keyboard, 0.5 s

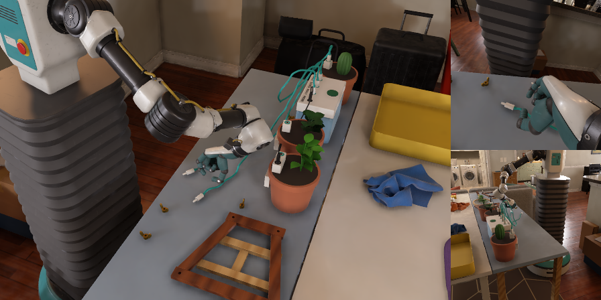R -32 986 1065, -28 91 -31, -74 0 67, 15, tips 17 26 106, 17 68 108, 6 44 74, -10 40 66, -22 40 59. Base. Camera 1844, 1 63 77, 100 -2 0

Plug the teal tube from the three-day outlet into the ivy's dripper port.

> a25 f44 s23 x1
